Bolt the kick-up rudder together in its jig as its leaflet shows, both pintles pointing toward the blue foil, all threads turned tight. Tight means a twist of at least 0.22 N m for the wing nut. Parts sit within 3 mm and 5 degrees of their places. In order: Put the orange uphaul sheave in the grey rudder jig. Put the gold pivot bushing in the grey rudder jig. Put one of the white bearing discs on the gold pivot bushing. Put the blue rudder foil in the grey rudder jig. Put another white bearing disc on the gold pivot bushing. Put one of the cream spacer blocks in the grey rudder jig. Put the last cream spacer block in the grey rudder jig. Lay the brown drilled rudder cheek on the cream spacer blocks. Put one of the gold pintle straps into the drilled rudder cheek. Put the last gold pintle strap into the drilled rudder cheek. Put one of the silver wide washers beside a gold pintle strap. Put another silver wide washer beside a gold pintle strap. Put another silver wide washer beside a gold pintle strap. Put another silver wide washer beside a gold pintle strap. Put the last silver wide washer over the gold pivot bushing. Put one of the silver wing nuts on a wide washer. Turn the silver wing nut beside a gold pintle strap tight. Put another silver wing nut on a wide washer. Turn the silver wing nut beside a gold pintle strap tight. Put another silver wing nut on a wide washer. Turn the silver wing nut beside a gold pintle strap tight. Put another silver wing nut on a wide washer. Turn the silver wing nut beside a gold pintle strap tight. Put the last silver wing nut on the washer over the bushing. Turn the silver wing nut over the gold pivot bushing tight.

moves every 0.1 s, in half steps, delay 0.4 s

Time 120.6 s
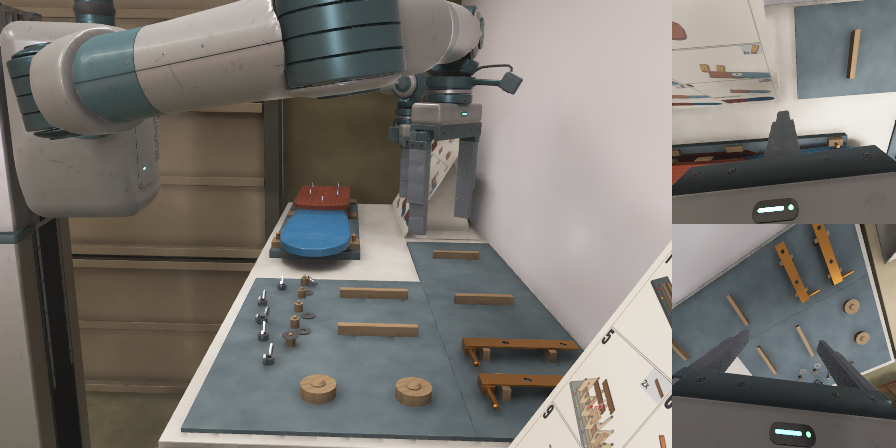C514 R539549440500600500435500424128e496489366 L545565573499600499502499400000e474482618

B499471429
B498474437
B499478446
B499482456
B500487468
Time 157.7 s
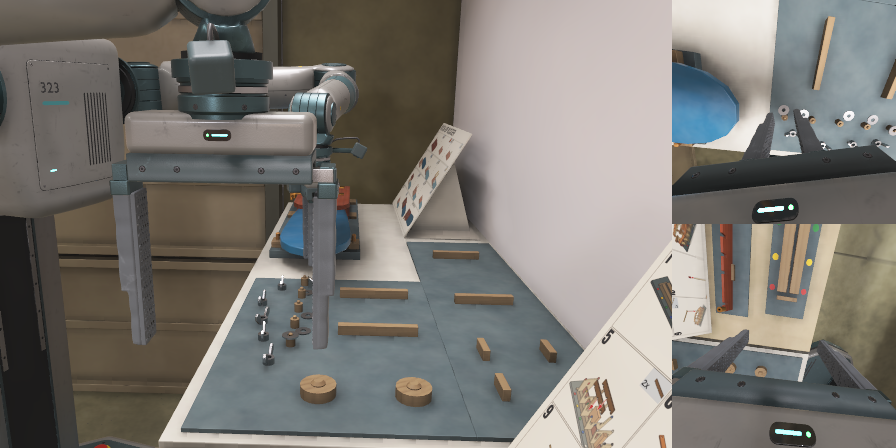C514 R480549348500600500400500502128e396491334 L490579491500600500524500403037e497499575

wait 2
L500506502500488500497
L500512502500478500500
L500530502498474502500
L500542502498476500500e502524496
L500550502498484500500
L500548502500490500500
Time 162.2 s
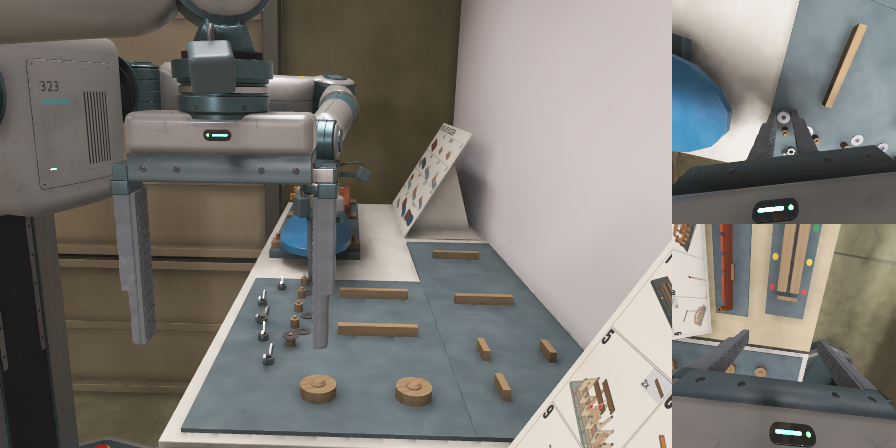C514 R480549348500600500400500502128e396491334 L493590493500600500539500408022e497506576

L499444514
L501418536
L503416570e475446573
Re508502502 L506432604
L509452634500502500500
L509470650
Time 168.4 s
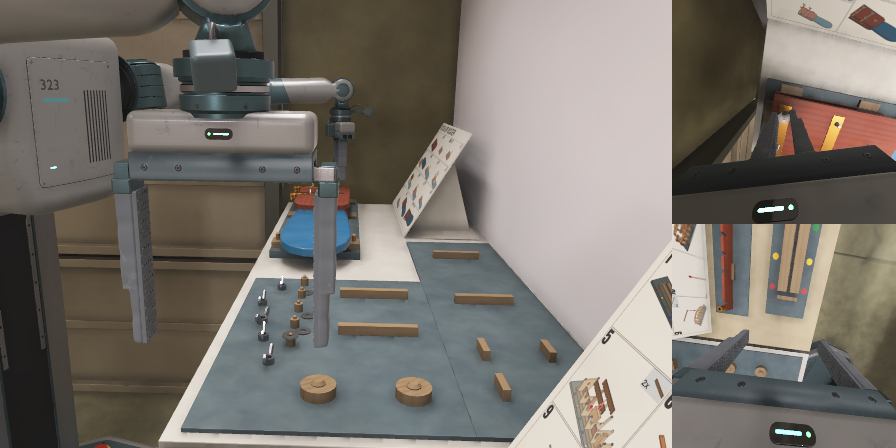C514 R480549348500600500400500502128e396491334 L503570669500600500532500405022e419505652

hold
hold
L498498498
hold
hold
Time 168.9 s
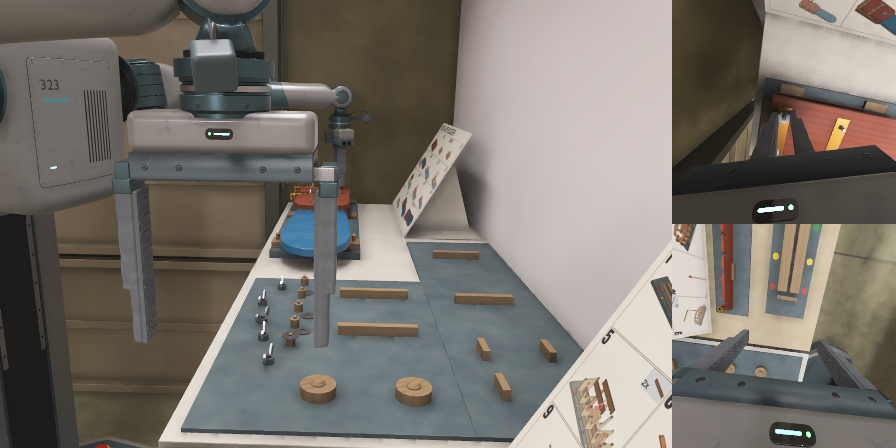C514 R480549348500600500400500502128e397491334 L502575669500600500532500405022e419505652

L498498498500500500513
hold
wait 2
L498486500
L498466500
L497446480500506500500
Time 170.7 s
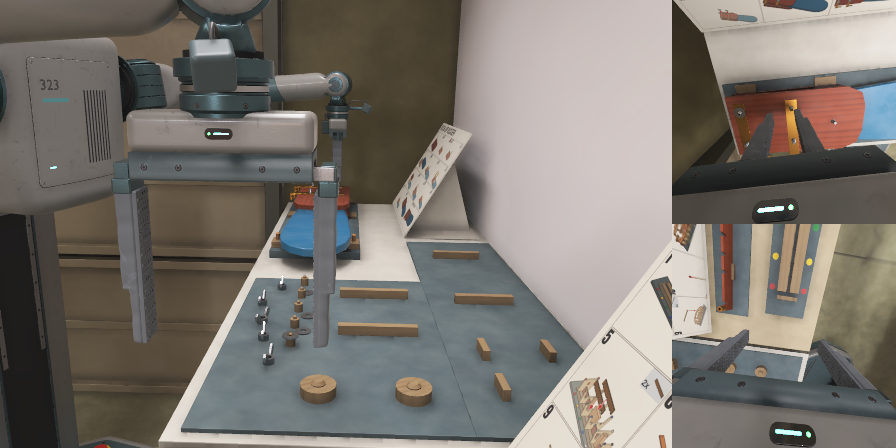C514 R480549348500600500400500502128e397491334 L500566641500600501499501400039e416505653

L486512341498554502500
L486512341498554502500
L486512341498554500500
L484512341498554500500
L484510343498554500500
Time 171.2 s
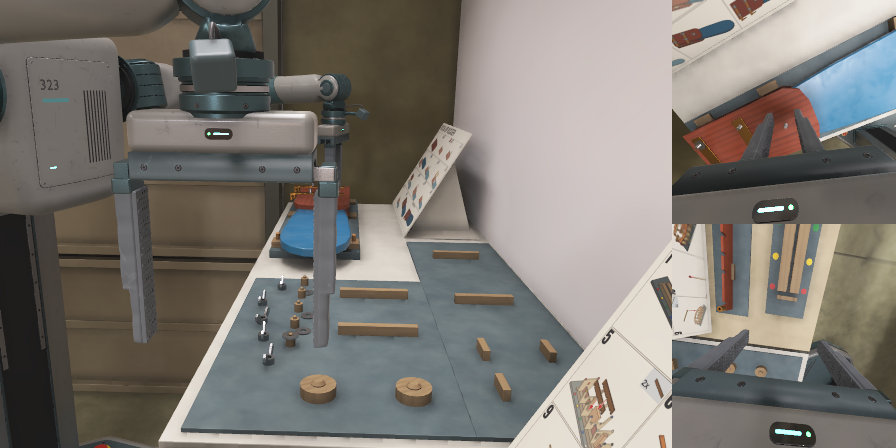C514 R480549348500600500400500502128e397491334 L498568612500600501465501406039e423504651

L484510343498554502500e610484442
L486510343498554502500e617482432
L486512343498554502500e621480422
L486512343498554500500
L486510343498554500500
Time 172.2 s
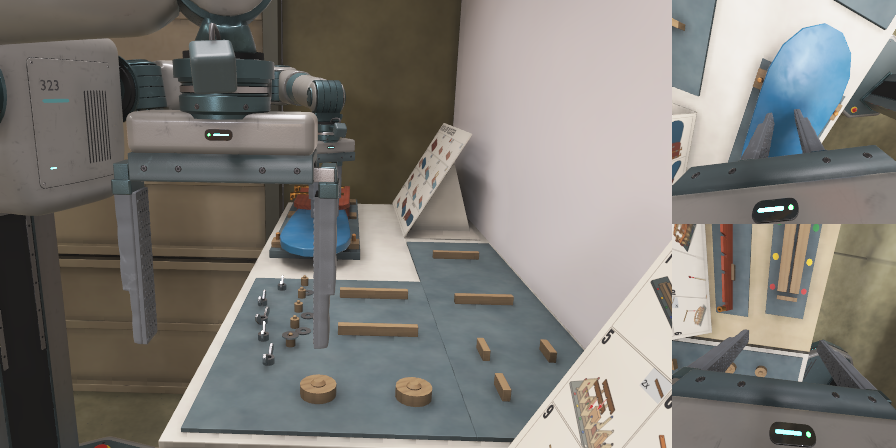C514 R480549348500600500400500502128e396491334 L494573552500600501412500452039e462499630

L486510345498552500500
L486512345498552500500
L486512345498554500500e568504344
Re506498502 L485510349498552500500
L485510357498550500500
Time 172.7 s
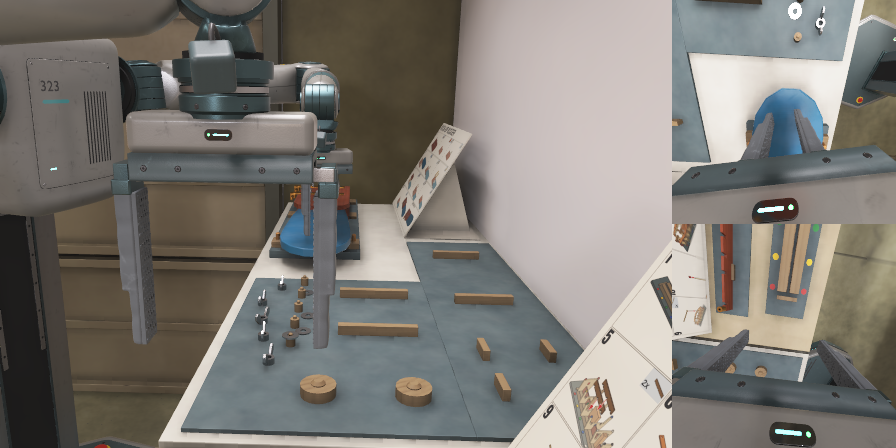C514 R480549348500600500400500502128e396491334 L491575523500600501401500486039e483497606

L488506376498544500500
L490508402498534500500
L492504432498524500500
hold
hold
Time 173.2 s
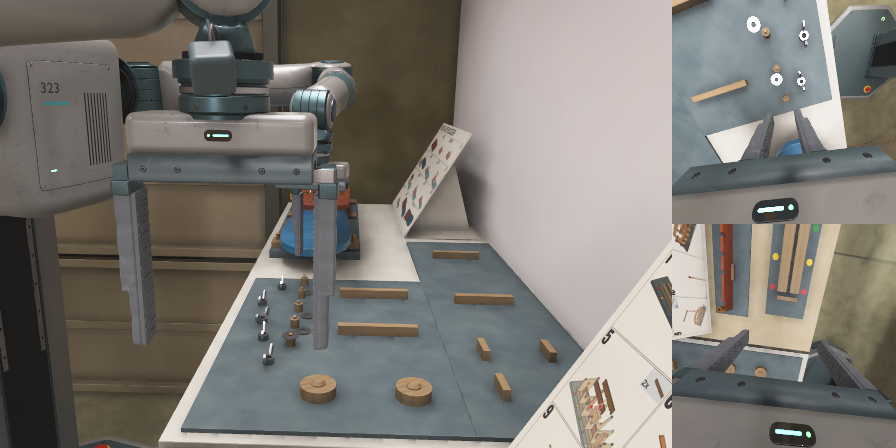C514 R480549348500600500400500502128e396491334 L489578496500600501401500517039e496497577

hold
hold
hold
hold
hold
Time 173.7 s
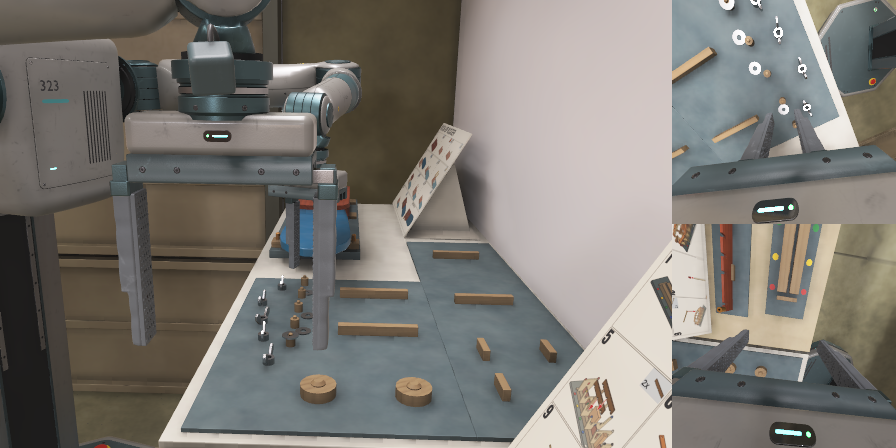C514 R480550348500600500400500502128e396491334 L488579480499600501407499536039e499498563

L500500504
L500500506
hold
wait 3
L498514502500500498496
L498530504
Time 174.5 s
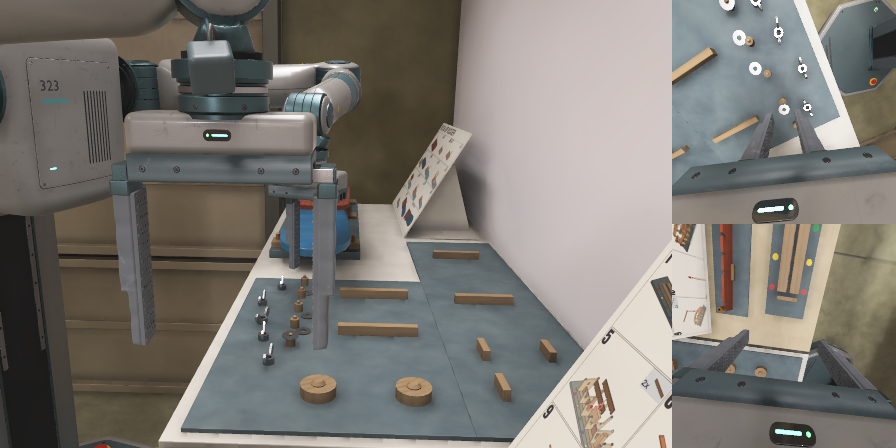C514 R480549348500600500400500502128e396491334 L488579480500600500407500536039e499499563

L498548504
L498554502
L498552502
L498544502
L498530502
hold
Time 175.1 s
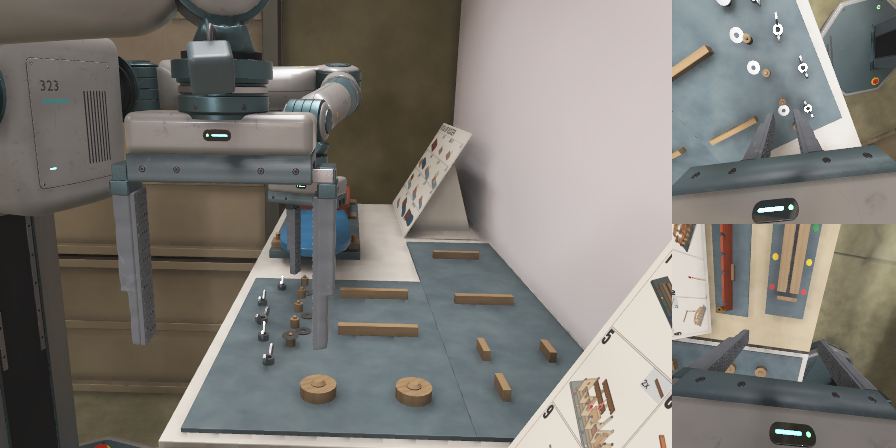C514 R480549348500600500400500502128e396491334 L488582480500600500407500536035e499501563

hold
hold
hold
L498502502500500500465
hold
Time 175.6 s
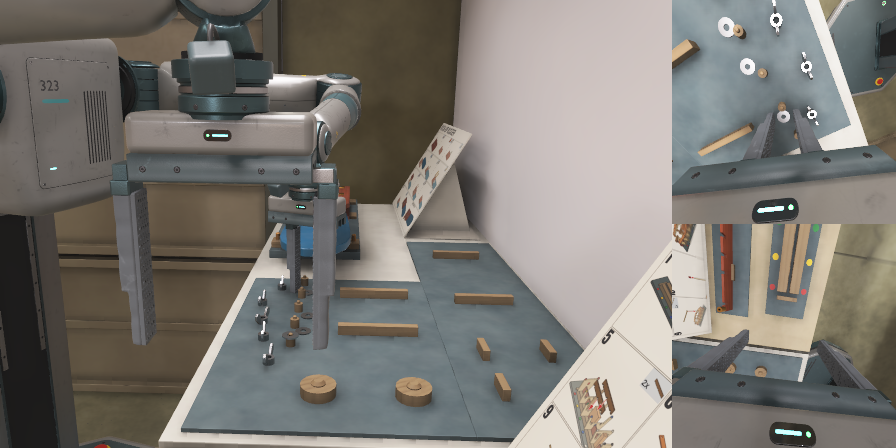C514 R480549348500600500400500502128e396491334 L488590480500600500407500536035e499506563

hold
hold
L498490502
L498470502
L499442514
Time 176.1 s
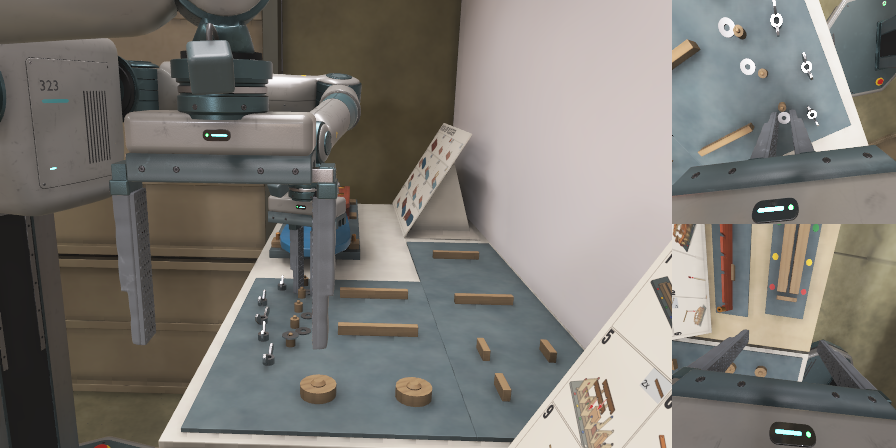C514 R480549348500600500400500502128e396491334 L488590480500600500407500536022e499506563

L499418536
L495418570
L494436606
L493458634e463474633
L493476650e451482650
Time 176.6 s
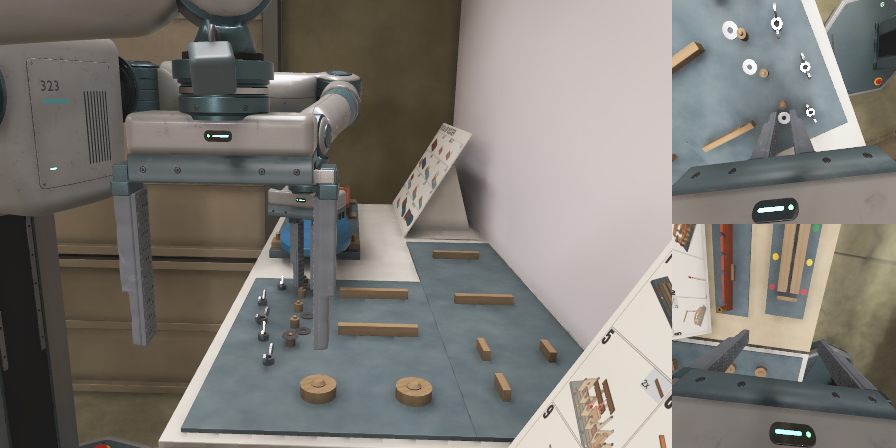C514 R480550348500600500400500502128e396491334 L488586481501600500407500536022e499504563

L492484656
L490490656
L492490656
L492492656
L492492658e397504646
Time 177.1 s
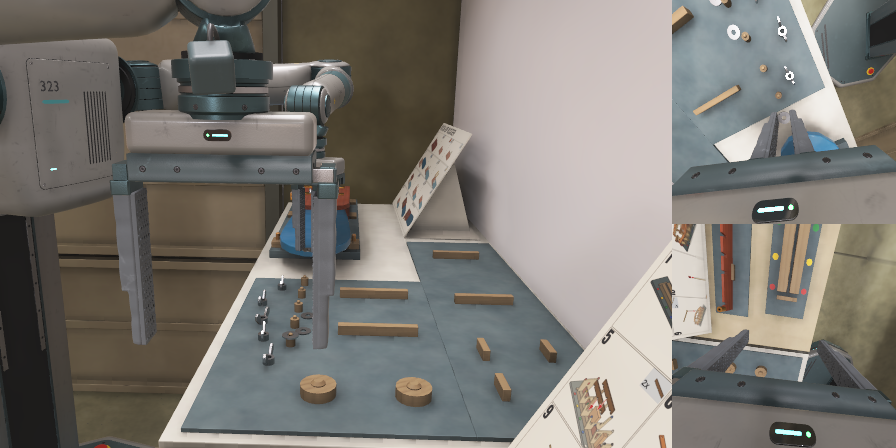C514 R480549348500600500400500502128e396491334 L487576502501600500407501536022e494497583

L492492658e387504640
L490492658
L490492656
L490492656
L492490656
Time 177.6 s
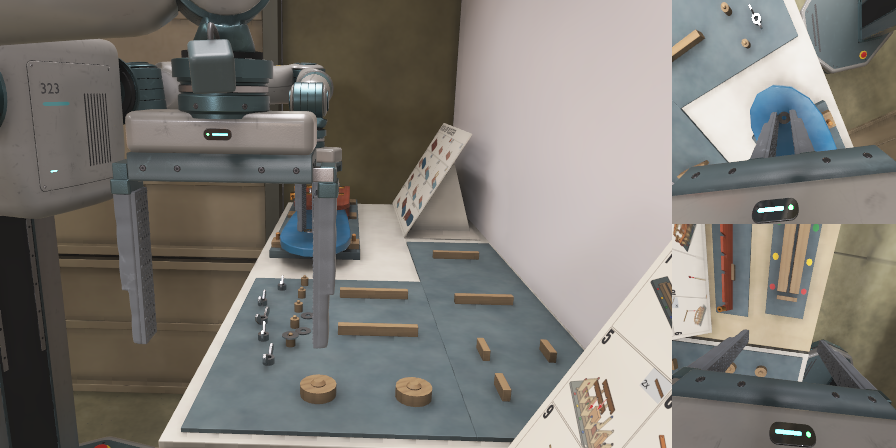C514 R480549348500600500400500502128e396491334 L486574531500600500407501536022e478498613

L490492656
L490492656502502500500
L490492656
L490492658
L492490656e372522541
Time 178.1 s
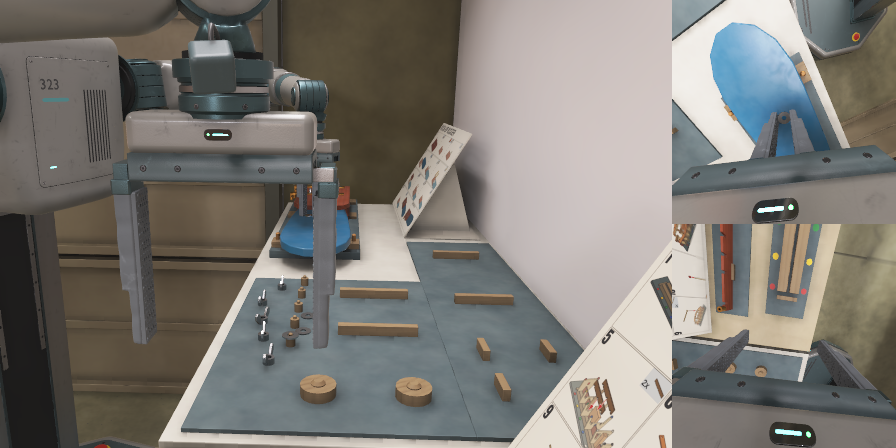C514 R480549348500600500400500502128e396490334 L485573561500600500407500536022e453500637

L492490656e381524536
L492492656e393526526
L492492656
L490492656
L490492656
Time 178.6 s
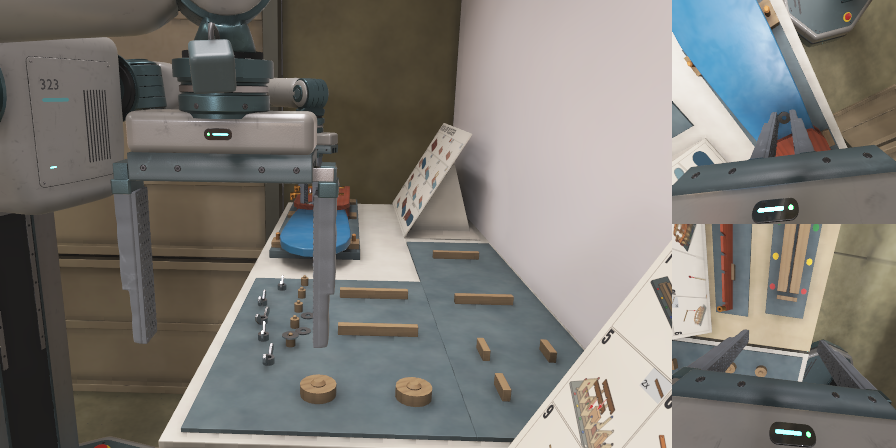C514 R480549348500600500400500502128e396490334 L484571591500600500407500537022e426503650

L490492656e434510508
L490490656e448510504
L492490656e458510502
L492490656e472508501
L493490650
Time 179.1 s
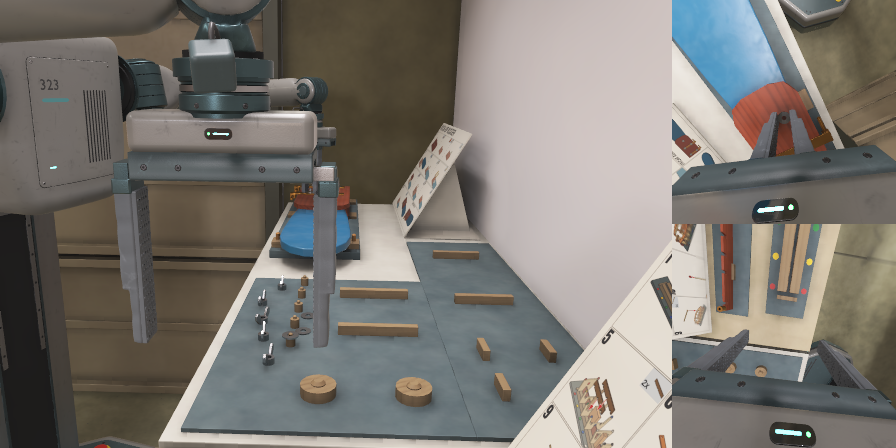C514 R480549348500600500400500502128e396491334 L483570620500600499407500537022e406507654

L491492644
L494492624
L494492600
L498494568
L499494538
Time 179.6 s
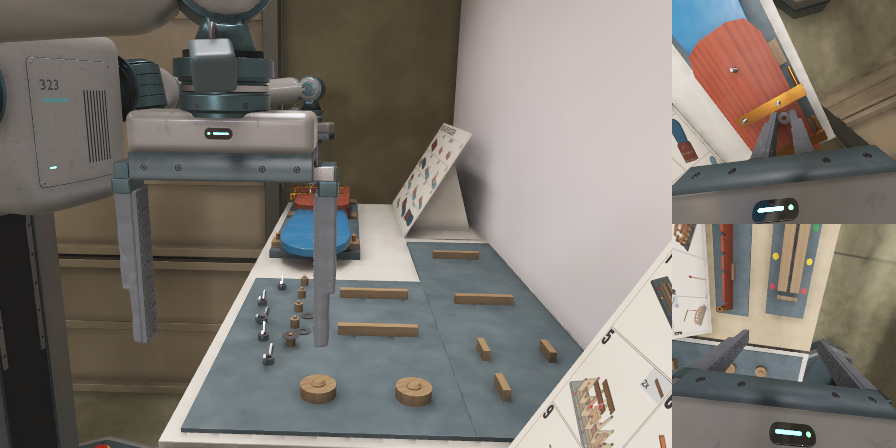C514 R480549348500600500400500502128e397491334 L482569650500600499407500537022e397509655

L499496516502500500500
hold
hold
hold
hold
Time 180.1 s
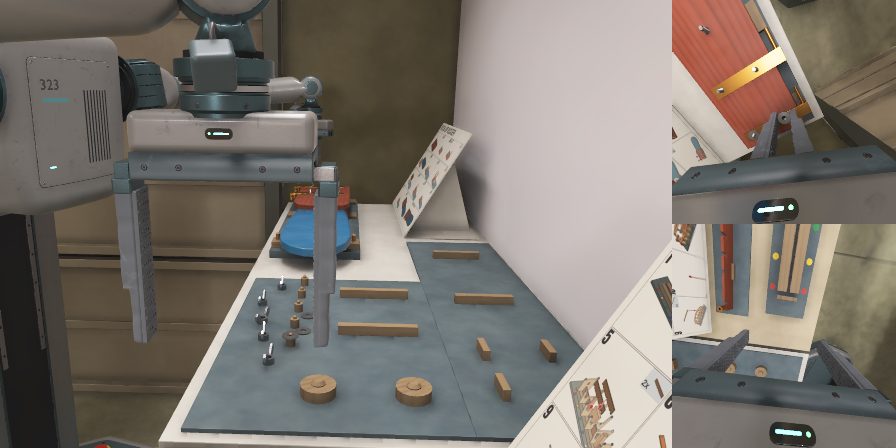C514 R480549348500600500400500502128e397491334 L481568666500600500407500537022e396508655

hold
L498496496
hold
hold
hold
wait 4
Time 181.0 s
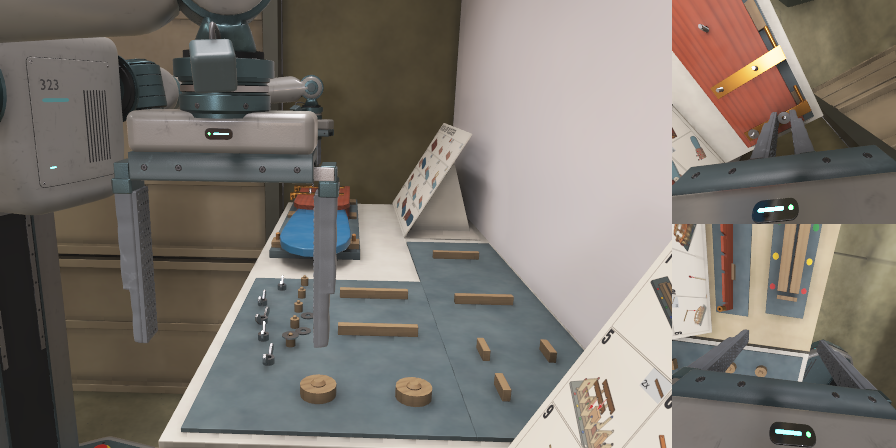C514 R480549348500600500400500502128e397491334 L481568666500600500407500537022e397508655

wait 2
L502502510
L505508518e512508498
L507514520e512508498
L505518514e508508498
L502522508e508500500
L500522502e502500500
L496524500
L498522500
hold
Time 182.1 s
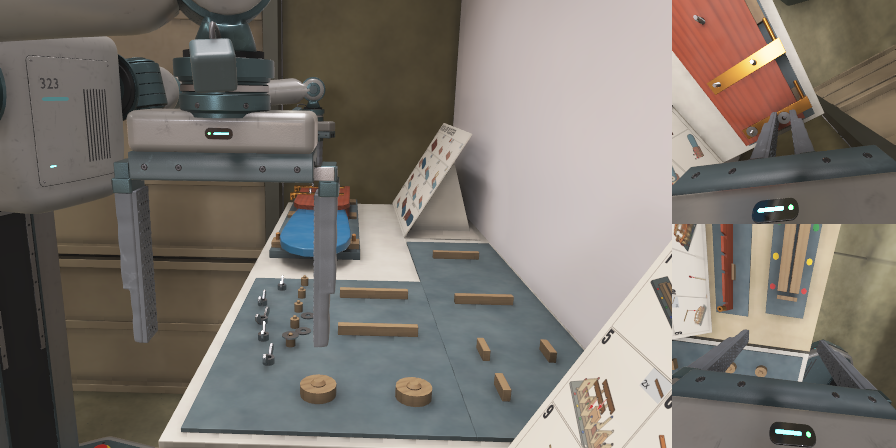C514 R480549348500600500400500502128e397490334 L482569668500600500407500537022e398509655

L498508500
hold
hold
L498498498500500500513
hold
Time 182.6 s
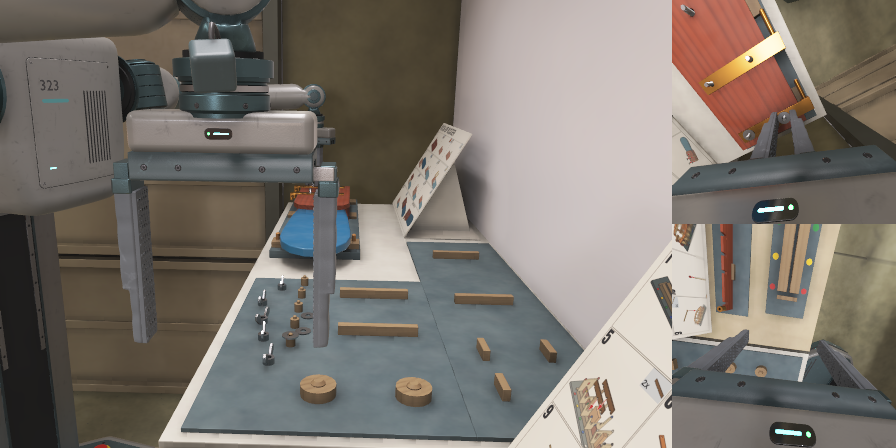C514 R480549348500600500400500502128e397491334 L482575669500600500407500537022e398509655

hold
hold
L498496498
L498476500
L498454494
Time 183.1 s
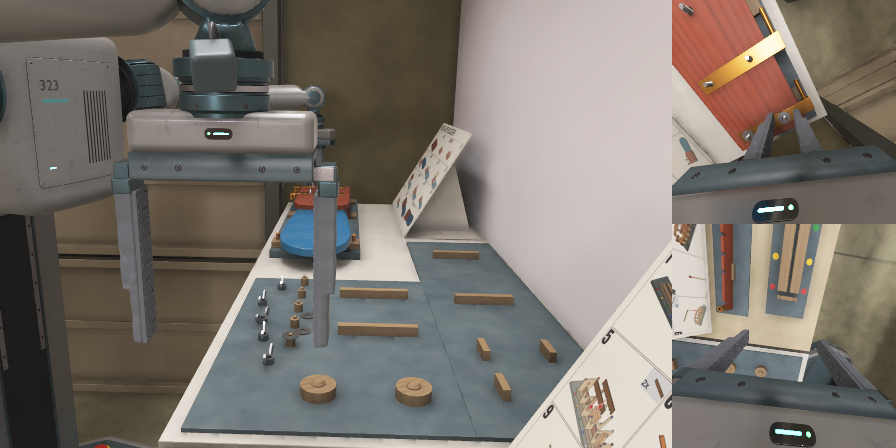C514 R480549348500600500400500502128e397491334 L482575669500600500407500537034e398509655

L499440464500496500500
L499440426500492500504
L500456388500486500500e502500500
L501476362500484500500e510506498
L501492350500482500500
L504502344498482500500
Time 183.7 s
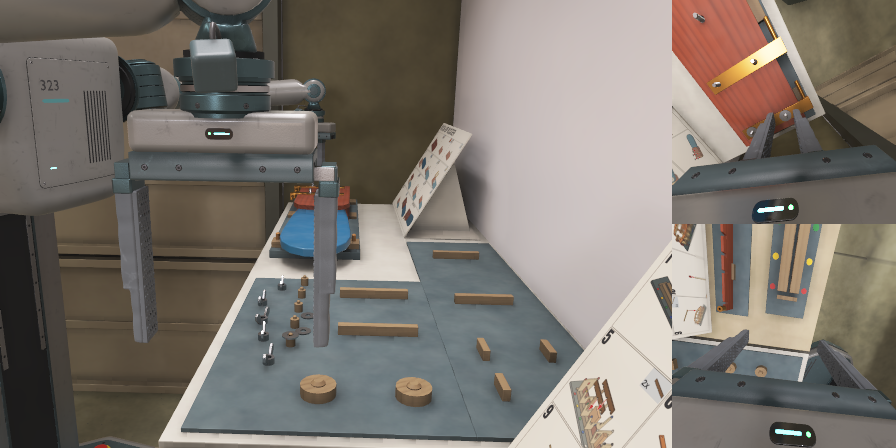C514 R480549349500600500400500502128e397491334 L483569667500600500407500536035e398508655

L504508342498482500500
L504510340498482500500e550494496
L504510340498482500500e560492494
L502510340498482500500e566494492
L502510340498482500500
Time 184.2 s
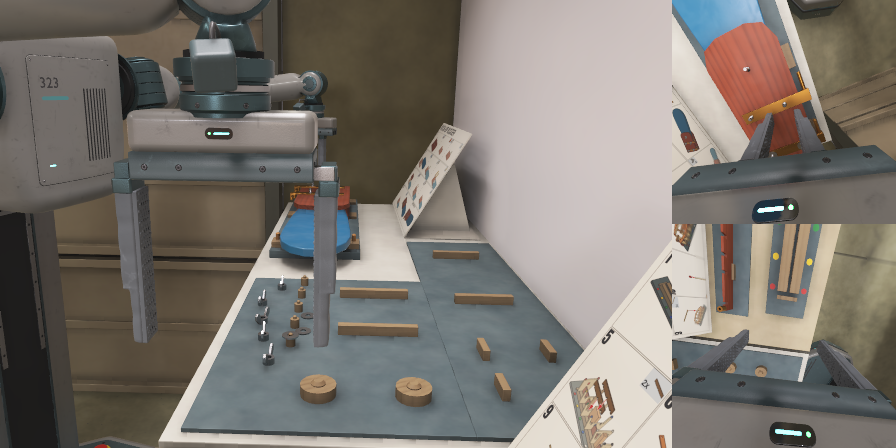C514 R480549348500600500400500502128e397490334 L483566641500600501403500526039e399508655

L502510340498482500500
L502510340498482500500
L502510340498480502500
L504510340496480500500
L504510342498482500500
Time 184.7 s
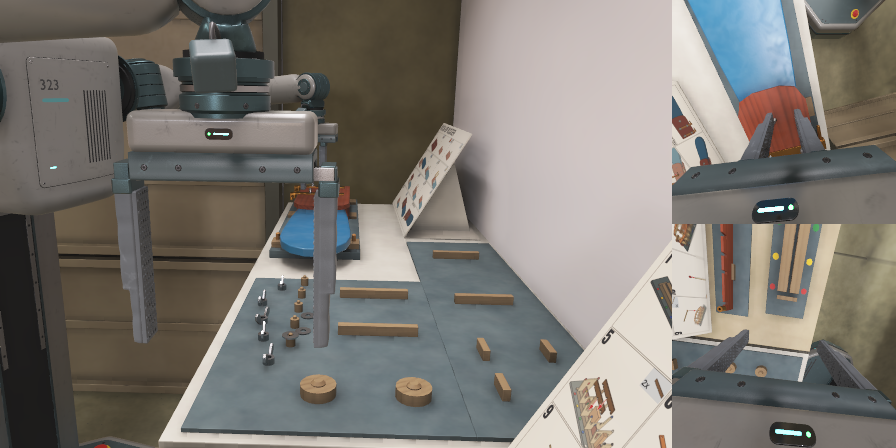C514 R480549348500600500400500502128e397491334 L485568611501600501401500514039e410507654

L502510342498482500500
L502510342498482500500
L502510342498482500500e643478419
L502510342498482500500
L502508342498482500500
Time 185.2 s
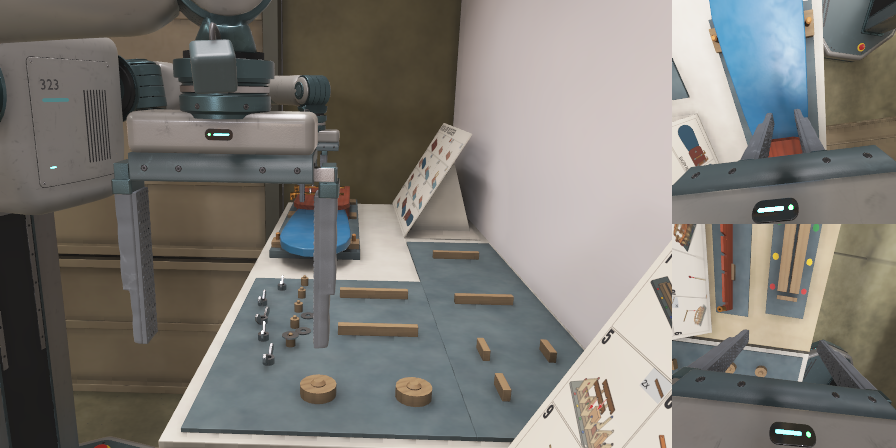C514 R480549348500600500400500502128e397491334 L486570581500600501400500502039e431503649

L502508342498482500500
L502510342498482500500
L504510342498482500500e625490368
L504510342498482500500e615490360
L504508344498482500500
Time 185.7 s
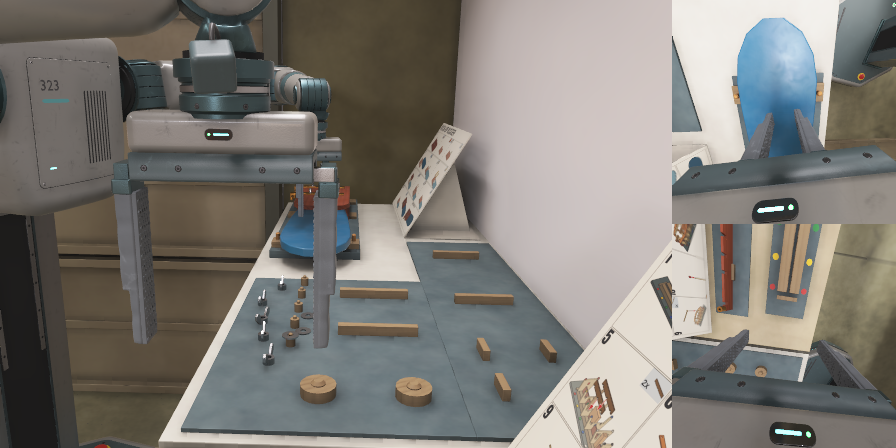C514 R480549348500600500400500502128e396491334 L487572551500600501401500490039e458499633

L502510344498482500500
L502508344498482500500
L502510344498482500500
L502510344498482500500
L502510344498482500500e552506340
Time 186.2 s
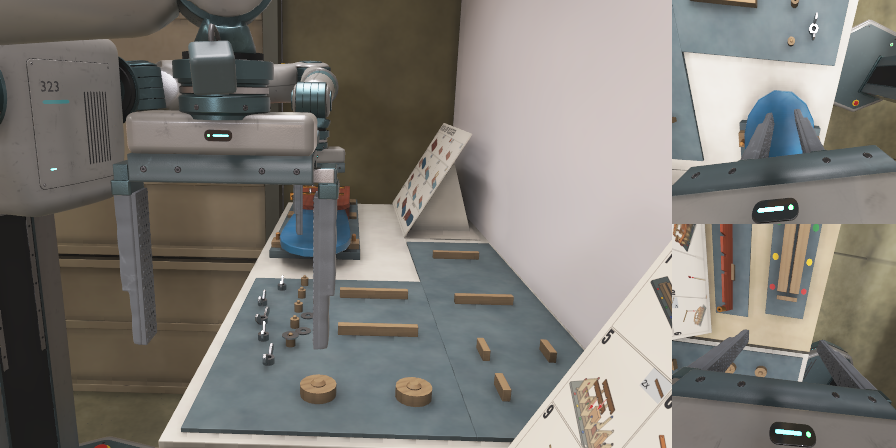C514 R480550348500600500400500502128e396491334 L488574521500600501402500478039e482497608

Re506498502 L504510344498480498500e542506339
L504510344498482498500e530504339
Re506506502 L504512346498482498500
L503508352498482498500
L503506364498484500500
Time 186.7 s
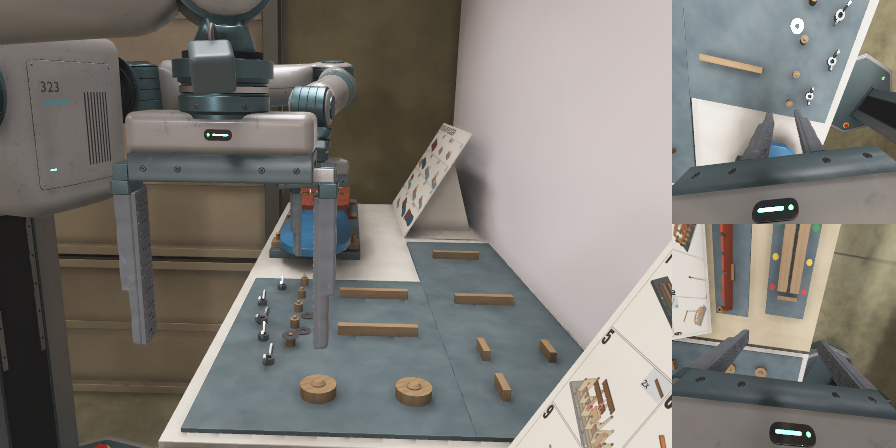C514 R480549348500600500400500502128e396491334 L489576491499600501406500466039e496498578

L500506388498486500500
L501506414498490500500
L500502448
hold
hold
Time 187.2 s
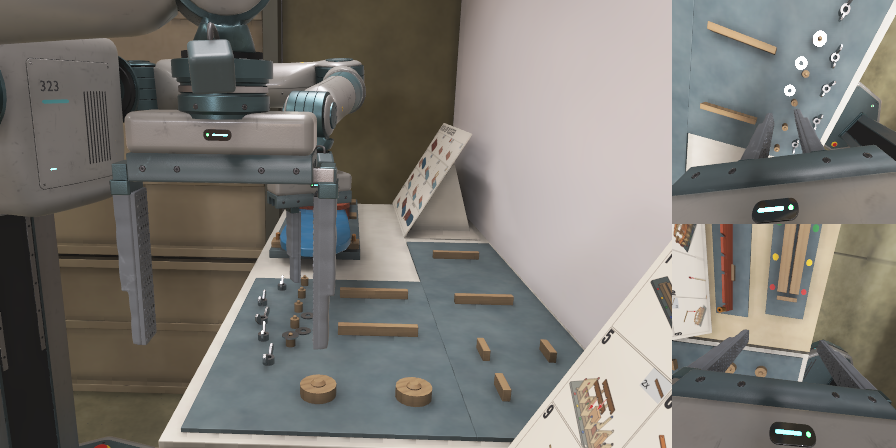C514 R480549348500600500400500502128e396491334 L490578463499600501411500455039e500498548

L500498498
hold
hold
L498514504498500498496
L498530506
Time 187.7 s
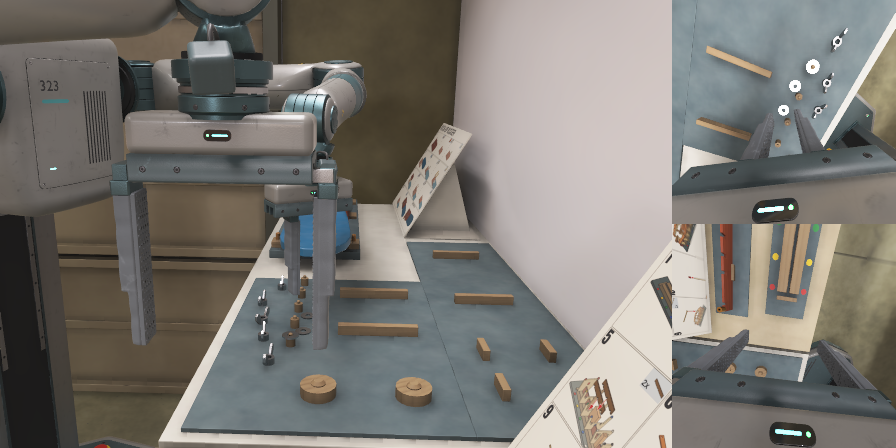C514 R480549348500600500400500502128e396491334 L490579454499600501412500452039e500500537

L498546508
L500554506
L500552504
L498544502
L498528502
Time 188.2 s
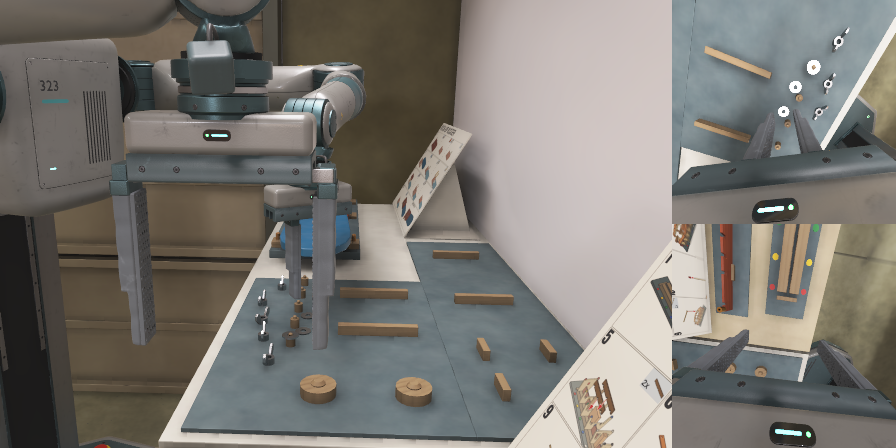C514 R480549348500600500400500502128e396491334 L490582454500600500412500452035e500501538

L498514502
hold
hold
hold
L500502502500500500466
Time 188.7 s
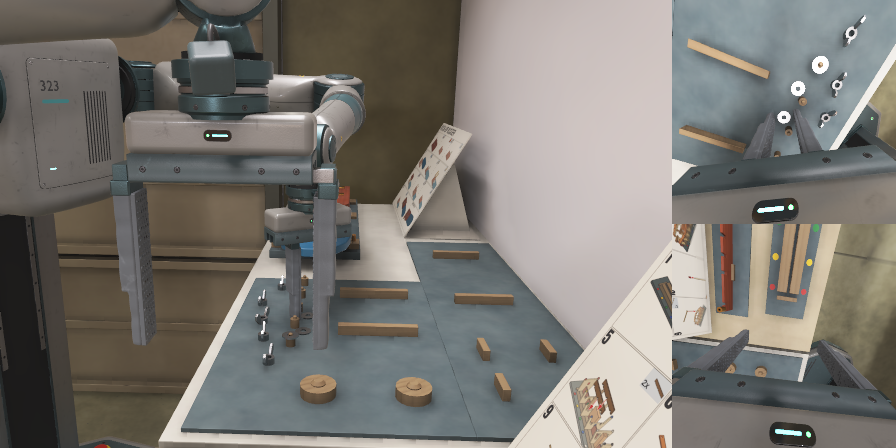C514 R480549348500600500400500502128e396491334 L490590454500600500412500452035e500507538

hold
hold
hold
L498490504
L498468504
L499442514
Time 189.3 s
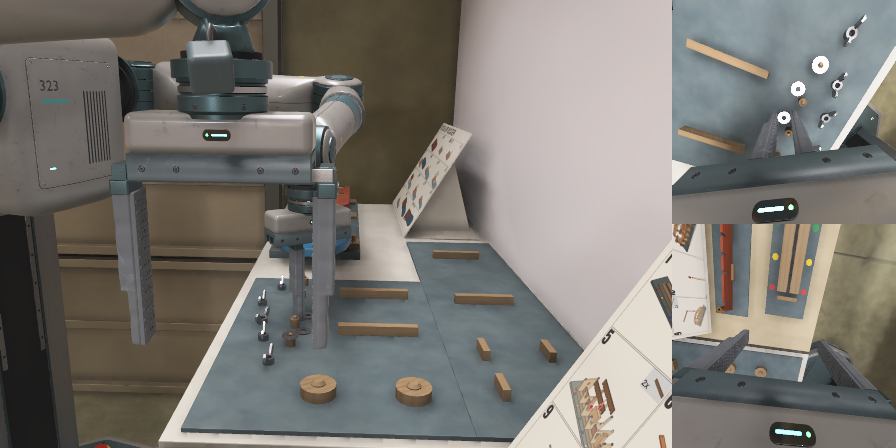C514 R480549348500600500400500502128e396491334 L490590454500600500412500452023e500507537

L501418534
L504418568
L506436602e500456598
L509458630
L509476646
L508484654
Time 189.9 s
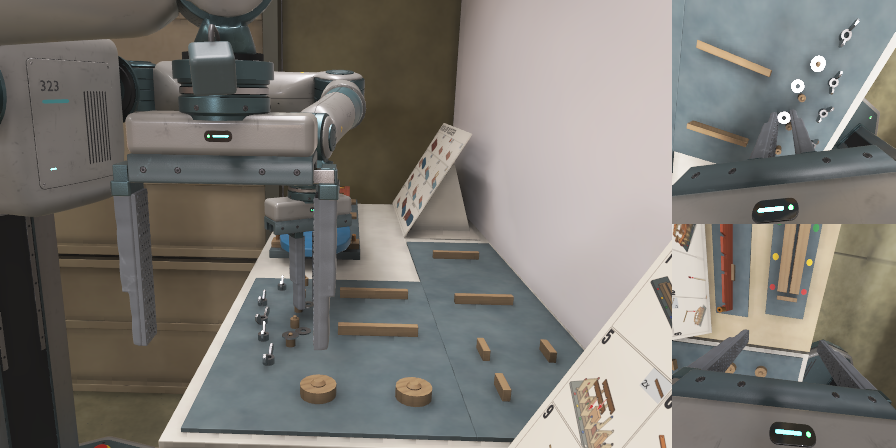C514 R480550348500600500400500502128e396491334 L490584456501600500412500452023e500503539

L508488656
L508490656e467496651
L510490654e457494649
L510492654e447492650
L508494654
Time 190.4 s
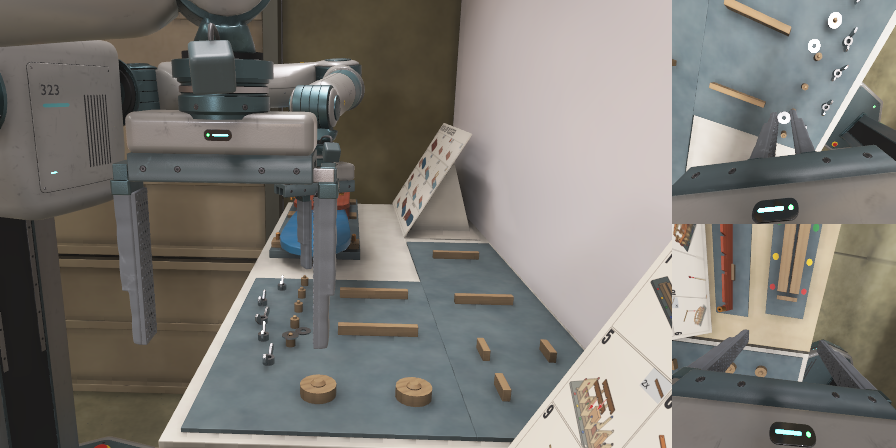C514 R480549348500600500400500502128e396492334 L492576478501600499412500452023e499497563

L508492654
L508490654
L508492656
L508492656
L508492656e400504620
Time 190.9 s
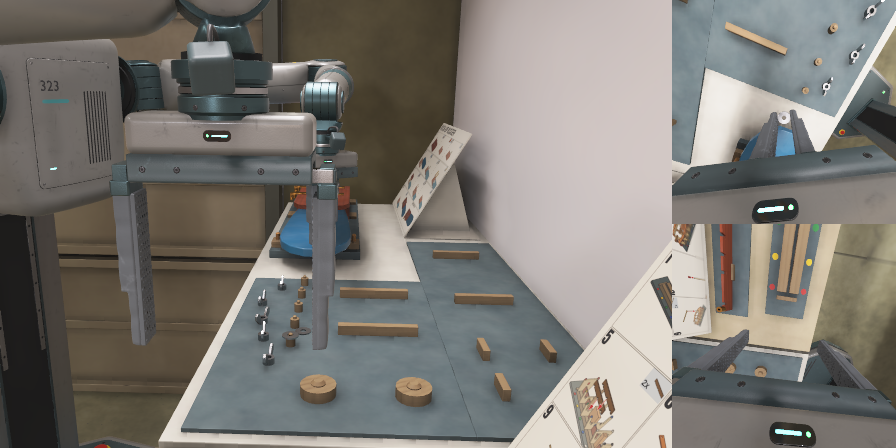C514 R480550348500600500400500502128e396491334 L494574507501600499412500452023e490496592

L508492654
L508492654
L508492654
L508490654
L508490654
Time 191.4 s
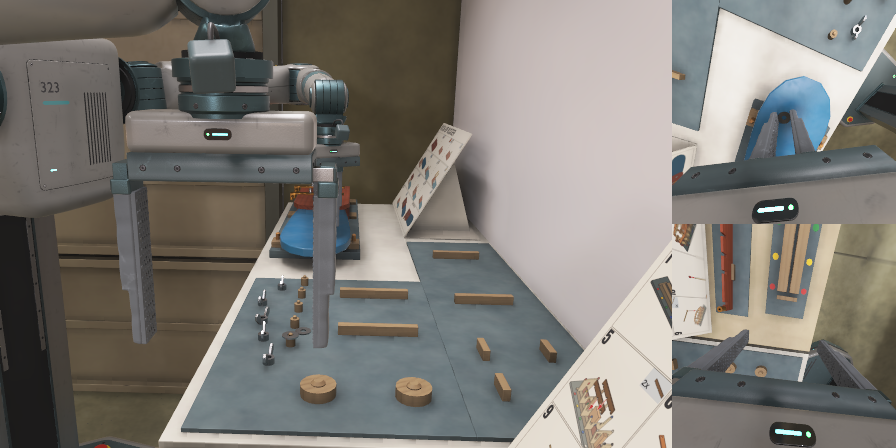C514 R480549348500600500400500502128e396491334 L496573537500600499412500452023e473498619

L508492654
L508492654
L510492654
L511490652
L509490652
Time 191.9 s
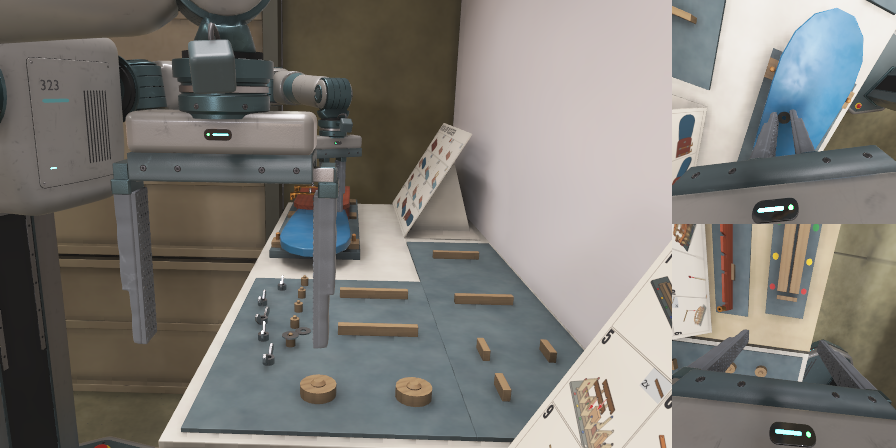C514 R480549348500600500400500502128e396491334 L498571566500600499412500452023e452500638

L508490654
L508492654
L508492654
Re504500500 L509490648e458512512
L507490642
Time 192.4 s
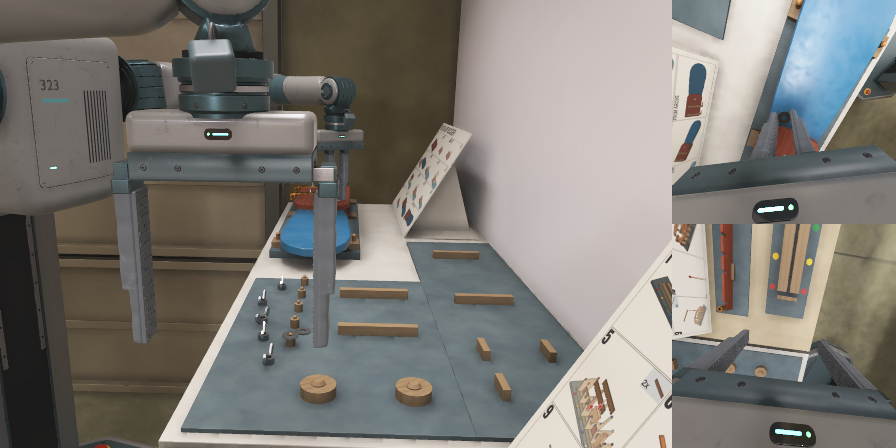C514 R480549348500600500400500502128e396491334 L501570595500600499412499452023e433503648

L506492622
L504494600502500500500
L502496568
L501496538
hold
